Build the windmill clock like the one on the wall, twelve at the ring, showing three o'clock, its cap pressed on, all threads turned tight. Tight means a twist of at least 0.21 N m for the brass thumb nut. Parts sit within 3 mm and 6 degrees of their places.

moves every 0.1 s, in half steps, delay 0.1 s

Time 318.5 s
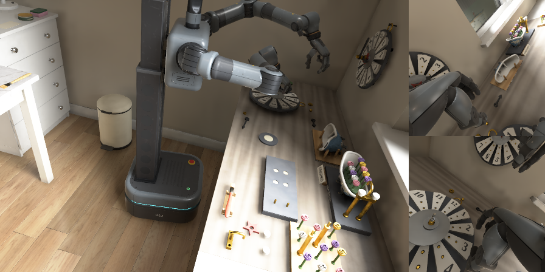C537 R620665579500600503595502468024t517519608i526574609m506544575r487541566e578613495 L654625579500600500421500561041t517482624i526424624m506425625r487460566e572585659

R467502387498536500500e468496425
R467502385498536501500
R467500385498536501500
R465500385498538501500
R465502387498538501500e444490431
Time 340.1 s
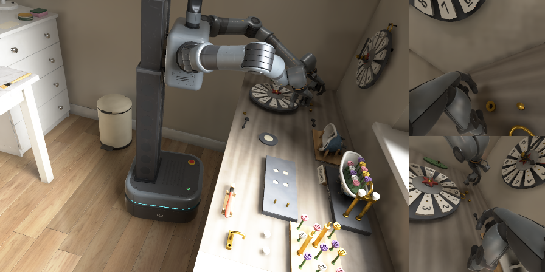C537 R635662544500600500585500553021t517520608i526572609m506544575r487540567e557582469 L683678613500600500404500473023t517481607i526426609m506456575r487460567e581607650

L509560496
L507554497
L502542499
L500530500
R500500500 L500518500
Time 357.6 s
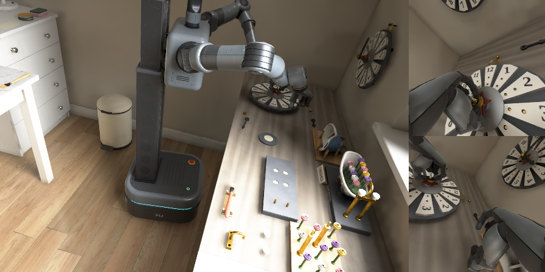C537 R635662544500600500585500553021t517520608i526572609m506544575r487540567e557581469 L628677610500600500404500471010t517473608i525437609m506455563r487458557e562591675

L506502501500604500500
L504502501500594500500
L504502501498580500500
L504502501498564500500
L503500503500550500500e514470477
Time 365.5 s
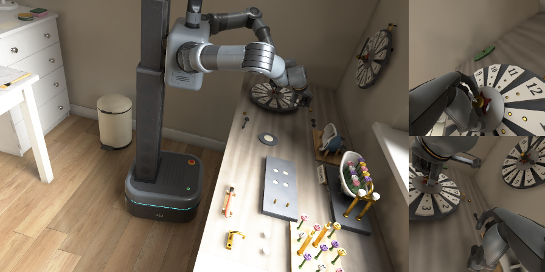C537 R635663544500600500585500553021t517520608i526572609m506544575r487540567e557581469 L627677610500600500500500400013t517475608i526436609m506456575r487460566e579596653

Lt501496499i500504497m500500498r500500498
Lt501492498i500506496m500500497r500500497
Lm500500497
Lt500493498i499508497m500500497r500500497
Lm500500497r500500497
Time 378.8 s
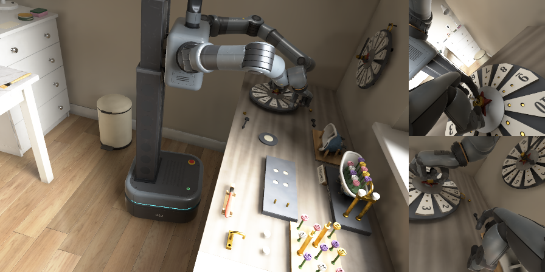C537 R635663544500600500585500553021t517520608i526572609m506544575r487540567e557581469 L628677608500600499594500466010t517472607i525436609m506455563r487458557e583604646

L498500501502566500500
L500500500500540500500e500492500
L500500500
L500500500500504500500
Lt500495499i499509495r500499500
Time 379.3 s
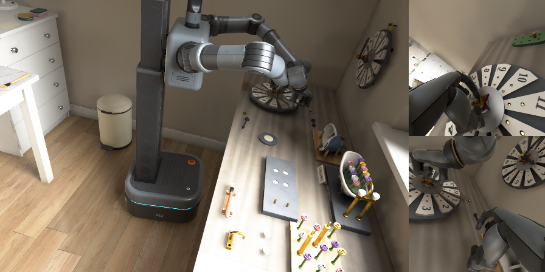C537 R635662544500600500585500553021t517520608i526572609m506544575r487540567e557581469 L627677609500600500570500429010t517472607i525436609m506455563r487458557e583601646

hold
Lt501497500i500505498
L500498498t501500500i500500501r500501500
L500498498500490500500t500501500i500499500
L500498498500474500500t500502500i500498500
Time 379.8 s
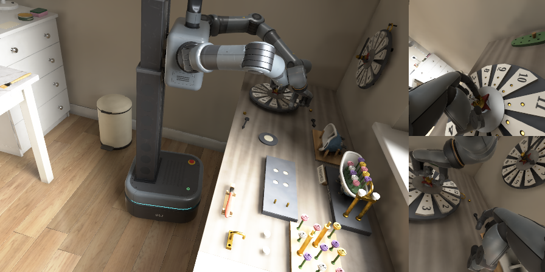C537 R635663544500600500585500553021t517520608i526572609m506544575r487540567e557581469 L627676608500600500572500431011t517473607i526435610m506455563r487458557e583601645

L500498498500448500500t500503500i500498499
L502498499500418500500t500503500i500497500e502506499
L505500497500400502500t500504500i500494500m500501504r500501504
L504500499500394502500i500496500m500501507r500501505
L504500501500394502500i500498499m500501508r500502506e485498540
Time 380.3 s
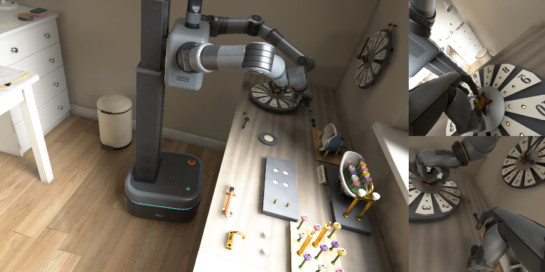C537 R635663544500600500585500553021t517520608i526572609m506544575r487540567e557581469 L628676607500600500600500490018t517477607i526430610m506456566r487459559e583603646

L503498503498394500500m500500506r500500506
L503498503498394500500m500500504e465484570
L503500503498392500500m500499503
L505500505500392500500r500500501e449478576
L503500507498394500500e442468573
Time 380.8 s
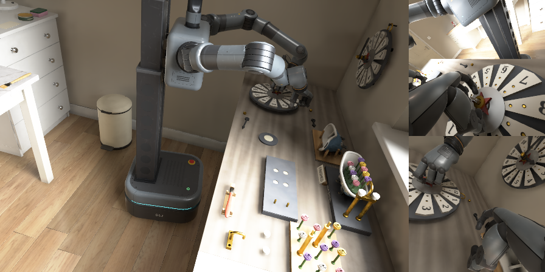C537 R635663544500600500585500553021t517520608i526572609m506544575r487540567e557581469 L629677608500600501553499585019t517478607i526429609m506456574r487459566e573600665

L501498506498394500500
L501500506498396500500e438456553
L499500504499404498500
L499500504500414498500
L497500503500430498500e473446500
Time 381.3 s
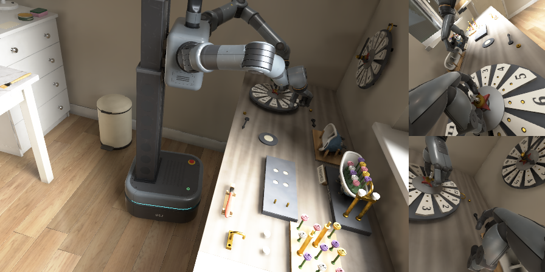C537 R635663544500600500585500553021t517520608i526572609m506544575r487540567e557581469 L630677610499600501470499595019t517478607i526429609m506456575r487460566e560590676

L498500501499444498500e481452493
L498500501499454498500e486472497
L496500501500462500500
L496500501500464500500
L498500501498456500500
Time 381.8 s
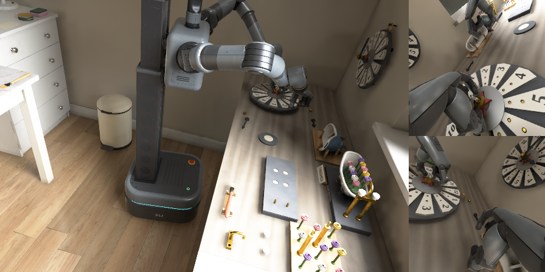C537 R635663544500600500585500553021t517520608i526572609m506544575r487540567e557581469 L629677610500600501430499571019t517478607i526429609m506456575r487460566e555581676

L498502501498444500500
L500500502500426500500
L500498502500412498500
L498498500499402498500e531516483
L496498499498396500500
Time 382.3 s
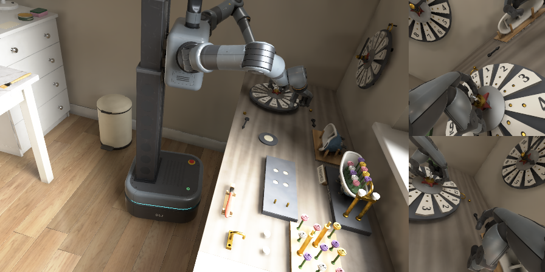C537 R635663544500600500585500553021t517520608i526572609m506544575r487540567e557581469 L628677611499600500400499504019t517478607i526429609m506456575r487460566e556590679

L495498497500392500500e562498447
L495500497500392500500
L495500497502392500500e567504425
L495502497501392502500
L495500495500394502500e550510426
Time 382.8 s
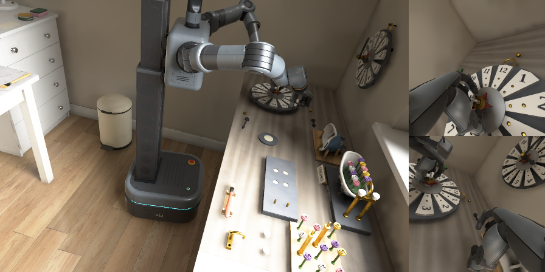C537 R635662544500600500585500553021t517520608i526572609m506544575r487540567e557581469 L627676611501600499436500423019t517478607i526429609m506456575r487460566e570591667

L494500492500402502500
L496498493501424502500
L497500495501452502500
L499500498500478502500
hold
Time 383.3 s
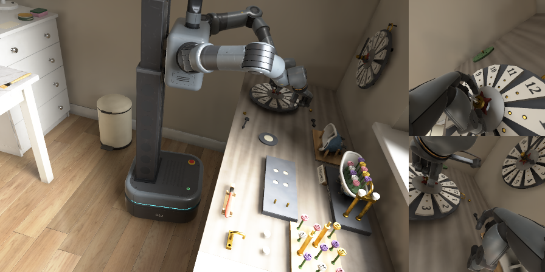C537 R635663544500600500585500553021t517520608i526572609m506544575r487540567e557581469 L627676609500600500500500400019t517478607i526429609m506456575r487460566e579595652

hold
L500502500t500499500i500501500
L500504500t500495500i499505500
L500504500
Li499505500
L500502500i499505500
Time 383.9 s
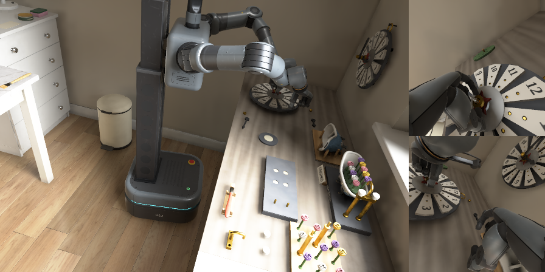C537 R635663544500600500585500553021t517520608i526572609m506544575r487540567e557581469 L627677609500600500500500400014t517475608i526433609m506456575r487460566e579595652

Li500502500
Lt501497499i500505498m500500499
L498502500500504500500t501490496i499510494m500500497r500500497
L500502500500518500500t502485494i499515492
L500502502500538500500m500500497r500500497
L501500504500570500500t502484494i498517492m500500497r500500497e477482538
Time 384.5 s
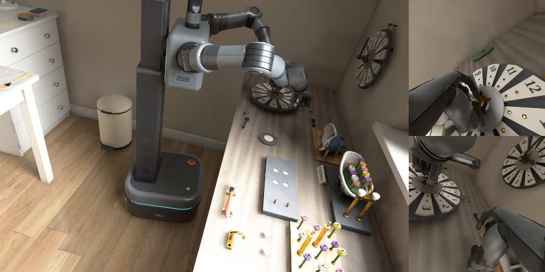C537 R635663544500600500585500553021t517520608i526572609m506544575r487540567e557581469 L627677610500600500491500400010t517472607i526436608m506456572r487460564e578594654

L503502505500598500500m500500497
L505502505500608498500i499517491m500500497r500500497e453482567
L505502505500612498500m500500497r500500497
L505502503502612500500
L505502503502612500500m500500497r500499498e433496568
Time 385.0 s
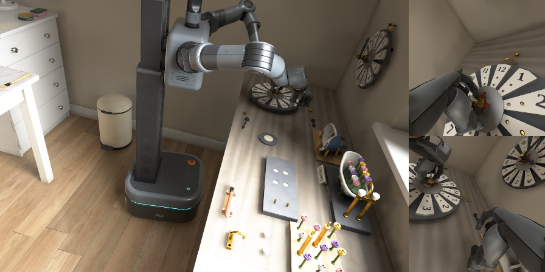C537 R635662544500600500585500553021t517520608i526572609m506544575r487540567e557581469 L628677610500600500421500439010t516472607i525437609m506456568r487460560e568591668

L505502503500612500500
L505502503500610498500
L504502501500602498500m500499498r500499499e464484520
L504502501500590500500
L504502501500572500500e501470488
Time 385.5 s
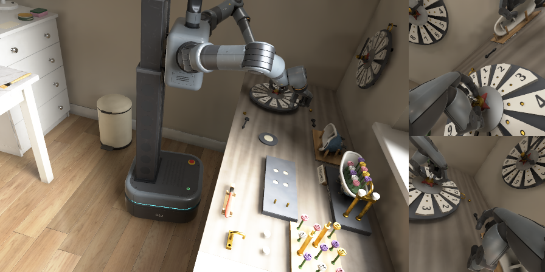C537 R635663544500600500585500553021t517520608i526572609m506544575r487540567e557581469 L629677610500600500407500536010t516472607i525437609m506455564r487458558e554589681

L503502503500556500500e508478485
L503502503500546500500e511486486
L503502503500540498500
L504502501500542498500e510522502
L502502500502550500500
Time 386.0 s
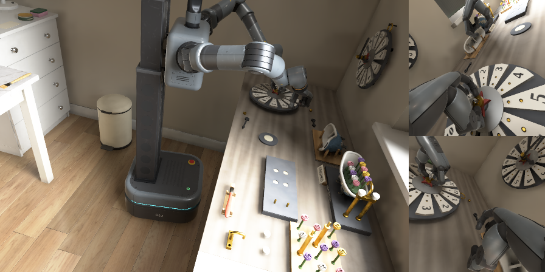C537 R635662544500600500585500553021t517520608i526572609m506544575r487540567e557581469 L629677609500600500438500578010t516472607i525437609m506455563r487458557e556583677

L502502500501562502500
L502500499500576502500
L500500498498588501500
L500500498498600500500e555548459
L499500496500608500500
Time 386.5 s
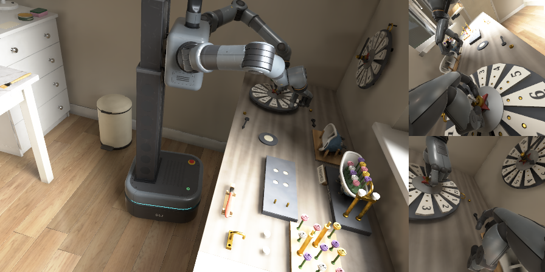C537 R635663544500600500585500553021t517520608i526572609m506544575r487540567e557581469 L629677609500600501497499600010t517472608i525437609m506455563r487458557e563596676

L497500495500612500500e565532427
L497500497500598502500
L499500498500570502500
L498500500500542500500
hold
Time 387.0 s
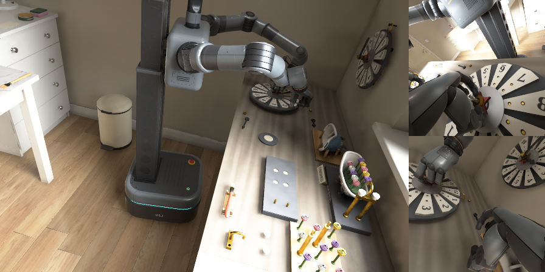C537 R635663544500600500585500553021t517520608i526572609m506544575r487540567e557581469 L629677608500600500575500566011t519473608i525436610m506455563r487458557e576604661

L500500502502506500500
hold
hold
L500500500500514500500
L500500500500526500500
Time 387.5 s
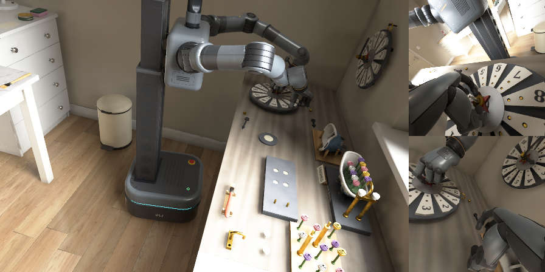C537 R635663544500600500585500553021t517520608i526572609m506544575r487540567e557581469 L629677608500600500580500560011t520473608i525436610m506455563r487458557e578605658

L500500500500530500500
L500502500500528500500
L500502502500520500500
hold
hold
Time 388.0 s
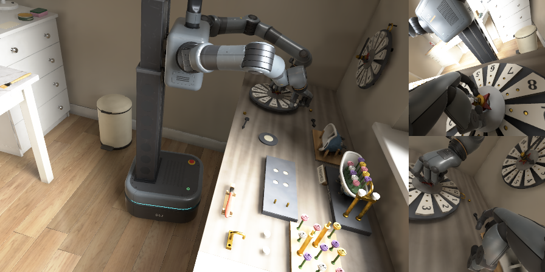C537 R635663544500600500585500553021t517520608i526572609m506544575r487540567e557581469 L629677607500600500591500542011t519473608i526436610m506455563r487458557e579606655

L500502502500512500500e505494489
L500502500500524500500
L500502500500530500500
L500500502500528500500
L501500504500518500500
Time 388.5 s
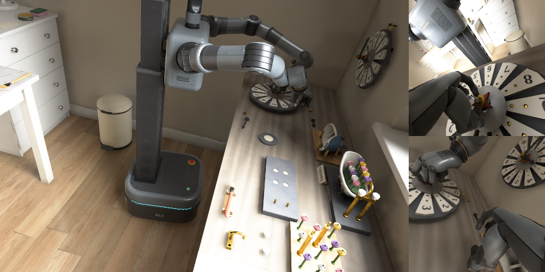C537 R635663544500600500585500553021t517520608i526572609m506544575r487540567e557581469 L628677606500600500596500529010t517472608i525436610m506455563r487458557e581606652

hold
Lt501486494i499518489r500499499
hold
R501498502t500503500i500497500 Lt500489496i499514492
R511490507500508500500t500505500i499495500 Lt500496499i499505498r500501501
R524482512500522500500 Lt500501500i500499500
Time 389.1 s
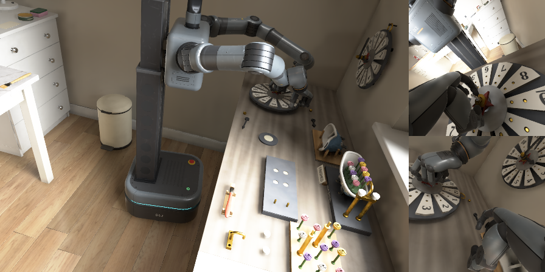C537 R635662544500600500585500553020t517521608i526571609m506544575r487540567e557581469 L628677606500600500598500522009t517471607i525436610m506455563r486457556e581606650

R548480522498546500500i500497500 Lt501502500
R573488532500568500500t500502500e554502568 Lt500503501i500498500
R590522538500582500500t500498500i500499500e572520597 Lt500504501i500498499
R596558539499588498500t501501499i500496499m500500498r500500498e579548619 L500500502t500506500i500494499m500501502r500500501
R592574536499586498500t500499500i500499500m500501500r500499500e571566634 L500496500t501504499i501494499m500501505r500501505
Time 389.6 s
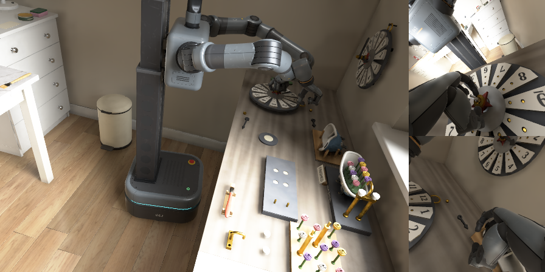C537 R650661550499600500600501508013t517526608i526566609m506544575r487540567e568583484 L628677607500600500598500522013t517474608i526433610m506455563r487458557e581606651

R583566532500578498500t500503499i500498499m500500499r500500499e552572636 L501488496i501496499m500500506r500501505
R554542523500556498500t499501500i500502500m500500501r500500501 L500470498t500501500i500499500m500500506r500501506
R530520513499534498500t500501500 L500452498500496500500t500501500i500501500m500500506r500501505
R514506503i500502501 L506432501500482500500m500501505
R502502500500504498500 L517420506500464502500r500500502e492464508
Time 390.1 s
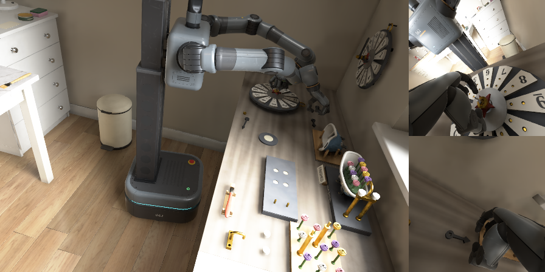C537 R669675557499600500586501450011t517527607i526566608m506544574r487540566e580599513 L629671607500600500597500523020t517478607i526428609m506456571r487460564e581603651

R500500500 L530414511500444502500
R501500502 L540414515500428500500
L541414516500420500500
L544412514498416500500e477460527
L544412514498416500500e473456527
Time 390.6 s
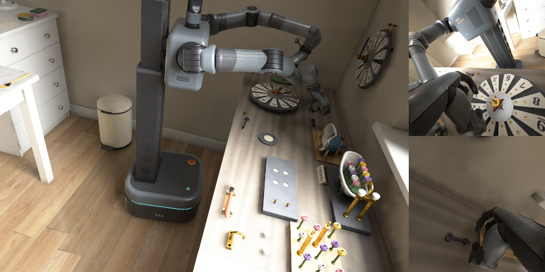C537 R669675557500600500585500448012t517527607i526566609m506544575r487540567e580599514 L639646610500600500565500576019t517478607i526429609m506456574r487460566e576592658

L542414514500418500500e471458526
L542424514500418502500e471464526
L544438514500418500500e469466526
L544460514500416500500e467470525
L544482514500418500500e468474523
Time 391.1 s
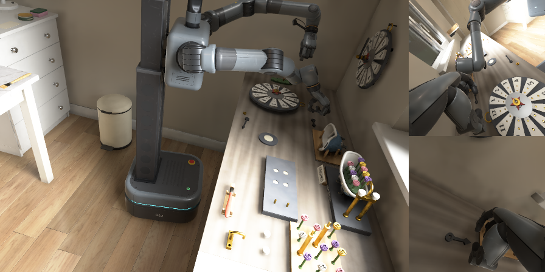C537 R669675557500600500585500448012t517527607i526566609m506544575r487540567e580599514 L650627614500600500499500600019t517478607i526429609m506456574r487460566e569583663

L542494512500422500500e473478518
L538500511500428498500e476478513
L527502508500450498500e485482505
L514502503500472498500
L506502501500486498500
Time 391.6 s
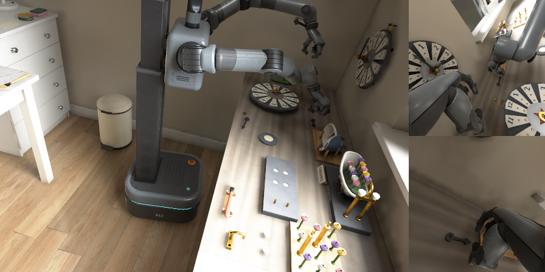C537 R669675557500600500585500448012t517527607i526566609m506544575r487540567e580600514 L660624617500600500437500578019t517478607i526429609m506456574r487460566e563577667

hold
hold
hold
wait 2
R499500498 L498502500
hold
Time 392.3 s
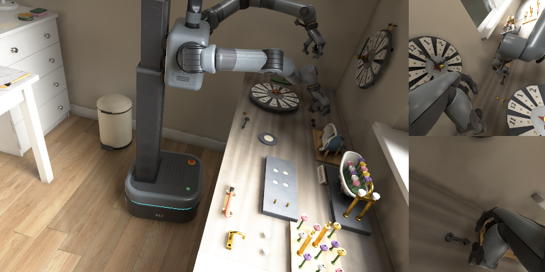C537 R669675557500600500585500448012t517527607i526566609m506544575r487540567e580599514 L661625617500600500433500574019t517478607i526429609m506456574r487460566e563576667

hold
L500500500
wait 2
R503510503
R506522508500498500500
R511538513
R517550516
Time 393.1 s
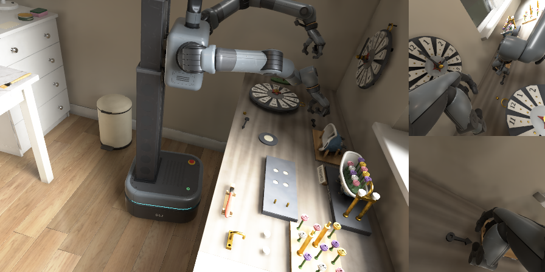C537 R670677558500600500586500449012t517527607i526566609m506544575r487540567e580601515 L661625617500600500433500574019t517478607i526429609m506456574r487460566e563577667

R515556516498498500500
R512552511
R507542506500498498500
R502530500
R499518498
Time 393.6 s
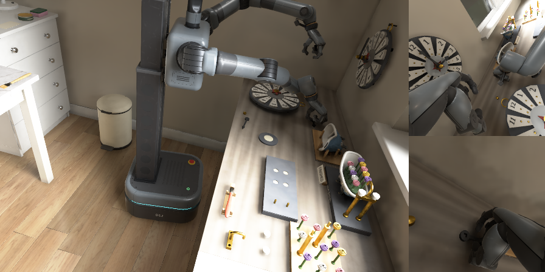C537 R673691561500600500587500450012t517527607i526566609m506544575r487540567e580614523 L661625617500600500433500574019t517478607i526429609m506456574r487460566e563576667

R500510500
hold
R498510500t500499501
hold
hold
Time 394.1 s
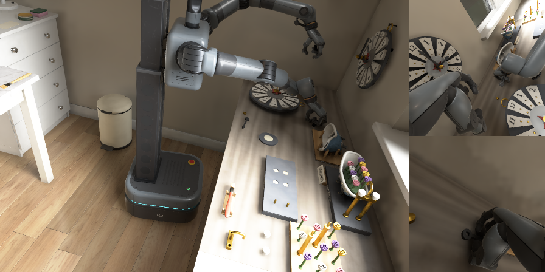C537 R673693561501600500587499450012t517527607i526566608m506544575r487540567e580615523 L660625617501600500433500574019t517478607i526429609m506456574r487460566e563576667

R498508500t500502501i500498501
R498506500t500504501i500496501
Ri500495500
Rt500503500i500495500
Ri500495500
Rt500502500i500495500
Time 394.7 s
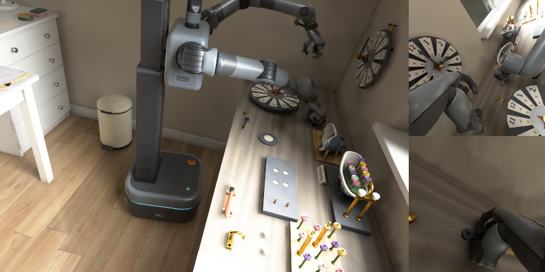C537 R673692561501600500587500450005t517531607i525561609m506544575r487540567e580615523 L660625617501600500433500574019t517478607i526429609m506456574r487460566e563577667

Ri500495500
Rt500502500i500496500
Rt500503501i500496501
Rt500503501i500496501
Rt500504501i500496501
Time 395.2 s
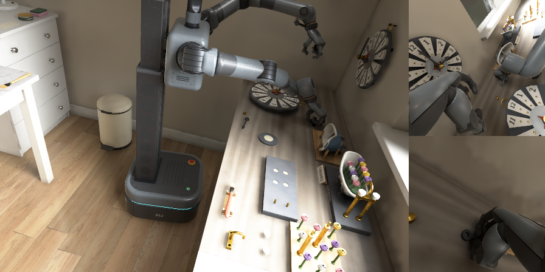C537 R673692561501600500587500450000t518533607i525554609m506544575r487540567e580615523 L661625617501600500433500574019t517478607i526429609m506456574r487460566e563576667

Rt500500499i500499499
Rt500503498i500497497m500500498r500500498
Rm500500497r500500497
Rt501504499i500496498m500500497
Rm500500497r500500497
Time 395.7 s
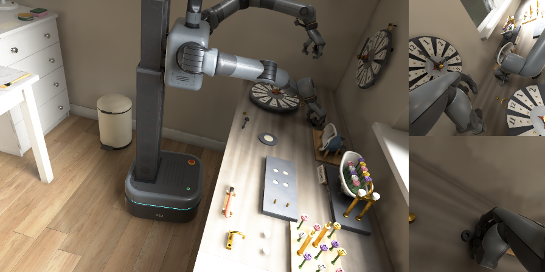C537 R673693561501600500587500450000t517534606i525553608m506544573r487540565e580615523 L661625617500600500433500574019t517478607i526429609m506456574r487460566e563577667

Rm500500497r500500497
hold
Rm500500497r500500497
hold
R498504500m500500497r500501497
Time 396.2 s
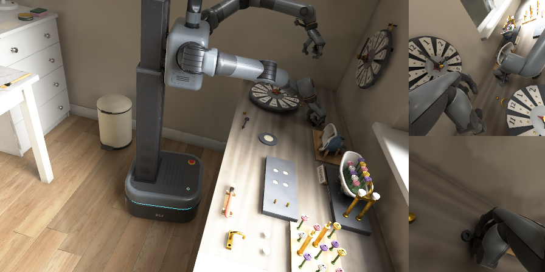C537 R673693561501600500587500450000t517534607i525553608m506544568r487540560e580615523 L661625617501600500433500574019t517478607i526429609m506456574r487460566e563576667

R498500500
R497492503m500500497r500501498e501488502
R485468513e504464493
R469442526500502500500e502444484
R446420545t501504499i500496498m500501499r500501499e500428484
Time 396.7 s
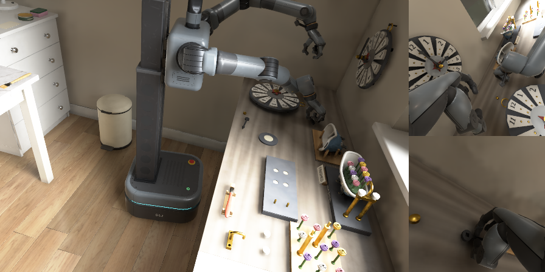C537 R671688563500600500586500450000t518534607i524553608m506544564r487542557e581612522 L661625617500600500433500574019t517478607i526429609m506456574r487460566e563577667

R428412563500502500500e494422490
R417412573500504502500e489428502
R412418576e489436514
R410442575500502502500e489452522
R410468575500504502500e489470530
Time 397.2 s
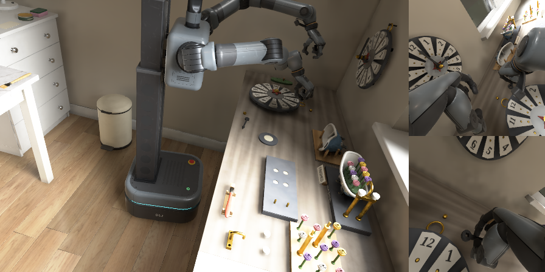C537 R648665583501600500585499447000t518535607i524553609m506545563r486542556e578590522 L661625617500600500433500574019t517478607i526429609m506456574r487460566e563577667

R412486578e490484541
R414498576501502502500e491492545
R428504563500502500500
R444508546500502500500
R467508525
